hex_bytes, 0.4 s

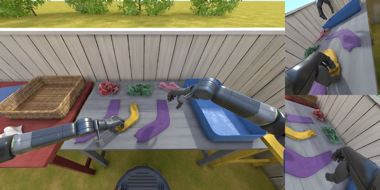R 192 453 375, 0 100 0, -50 0 87, 50, tips 15 14 125, 21 80 125, 4 79 125, -13 80 122, -27 82 109. L -147 586 277, 15 98 12, -76 19 -63, 26, tips 15 -23 125, 21 -62 126, 4 -65 125, -13 -62 122, -27 -71 110. Base. Head 0 43. Camera 1386, 0 71 70, 100 0 0

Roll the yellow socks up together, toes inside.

8008008008008008007978008008008008008008008008008008008008008008007FB7B08068D0809806E7D7FA7AB80180085D80380085980480084F8017FE85C800800800800800800
